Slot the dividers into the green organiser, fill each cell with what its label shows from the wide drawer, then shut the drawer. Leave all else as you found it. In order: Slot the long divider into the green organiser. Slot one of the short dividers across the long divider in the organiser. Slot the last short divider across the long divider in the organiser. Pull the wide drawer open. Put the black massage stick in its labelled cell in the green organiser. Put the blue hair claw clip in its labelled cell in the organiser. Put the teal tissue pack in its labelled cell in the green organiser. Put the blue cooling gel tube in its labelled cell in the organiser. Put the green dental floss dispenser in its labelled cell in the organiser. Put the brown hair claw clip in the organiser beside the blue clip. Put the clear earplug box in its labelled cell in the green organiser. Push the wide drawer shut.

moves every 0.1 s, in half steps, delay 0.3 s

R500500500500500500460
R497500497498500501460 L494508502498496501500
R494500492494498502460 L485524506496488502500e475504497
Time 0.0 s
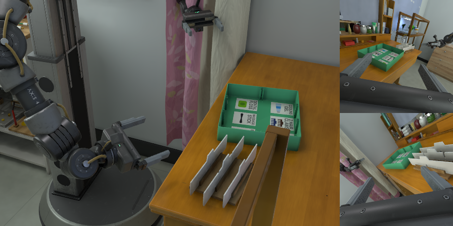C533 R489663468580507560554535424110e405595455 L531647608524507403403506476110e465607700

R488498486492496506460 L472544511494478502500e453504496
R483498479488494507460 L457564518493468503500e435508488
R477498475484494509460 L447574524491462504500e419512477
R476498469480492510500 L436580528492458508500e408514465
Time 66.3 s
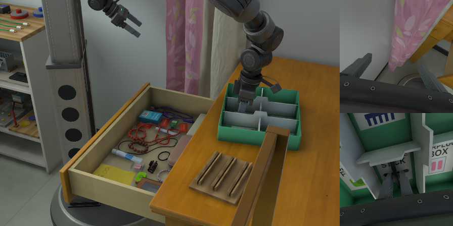C533 R555692534487599503479500402024e535578501 L464675680577564502501502400110e379578694

R500470500
R500438500
R500410500500502500500
R484408492500508500500
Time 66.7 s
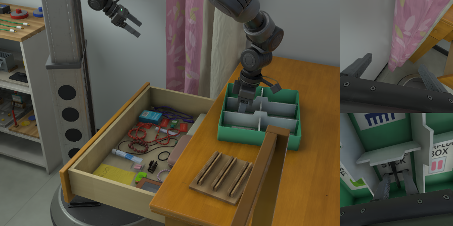C533 R555691534486599503479500402030e535578501 L464675680577564502501502400110e379578694

R457430479500522496500
R431460468501534491500
R417484461501540491500e449498408
R414498460501542491500e448502422
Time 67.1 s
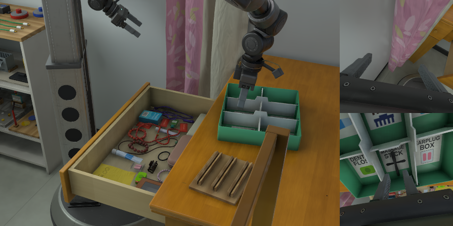C533 R554677534487599503477500403030e537569492 L464675680577564502501502400110e379578694

R414502460498542490500e445508430
R415502461498542490500e441512436
R417502461496542491500
R417502461496542491500
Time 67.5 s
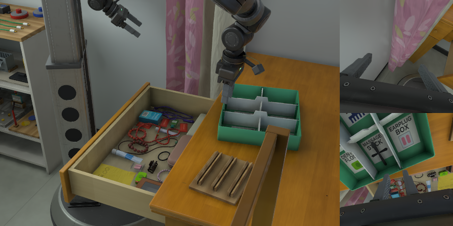C533 R540671527494600505454502411030e529567475 L464675680577564502501502400110e379578694

R416502459496540491500
R418502458496540491500
R418502458494540492500
R417506456492542492500
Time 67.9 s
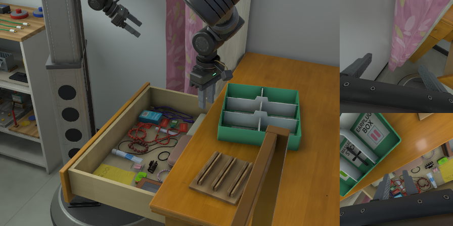C533 R523672519503600503431504428030e518570463 L464675680577564502501502400110e379578694

R419512455492542492500
R423520456492540492500e443510472
R427526454492540492500
R431534453492540492500
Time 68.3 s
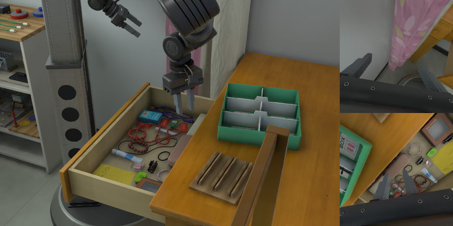C533 R507672511509600498414507450030e506572454 L464675680577564502501502400110e379578694

R432542450491542493500
R435548447491542495500
R437556448490542496500
R442564448490540496500
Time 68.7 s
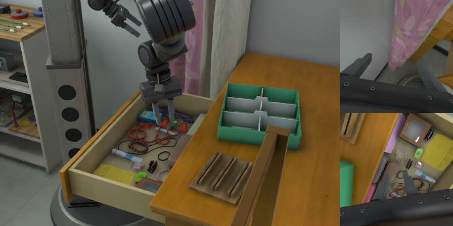C533 R493677502513599490404510475030e494574449 L464675680577564502501502400110e379578694

R444570447490540496500e472536516 L500500500
R445572445490540497500e473536518
R446570447490540497500e471538518
R451562453491536499500e470534517
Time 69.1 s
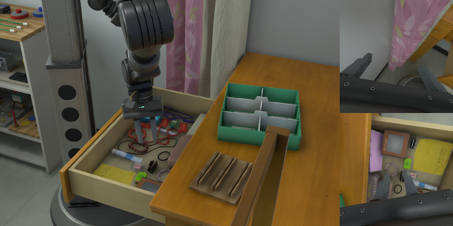C533 R480688491511597479401512502030e485579449 L464675680577564502501502400110e379578694

R461548464493528499500
R476528479496518500500
R489514489
hold
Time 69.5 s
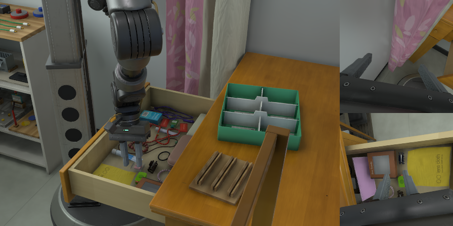C533 R470702481506595471405515528030e479587453 L464675680577564502501502400110e379578694

hold
hold
R491508489500504500500
R483518479502506499500
